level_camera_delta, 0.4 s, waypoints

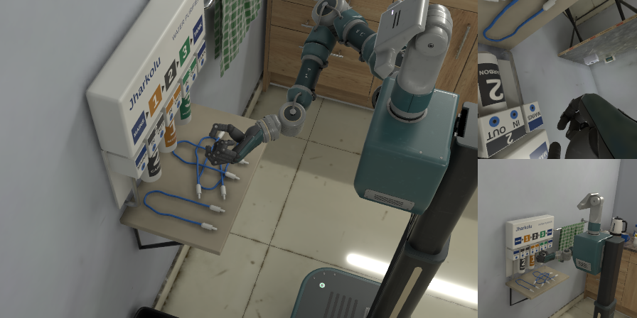R -75 1152 931, -95 -29 9, -24 56 -79, 10, tips 18 29 106, 18 63 106, 6 43 73, -10 40 65, -21 39 59. Camera 1436, 1 80 60, 100 -1 0

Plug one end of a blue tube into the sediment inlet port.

R494616456463544437503t500500501i499502501m500500501r500500501l500500501
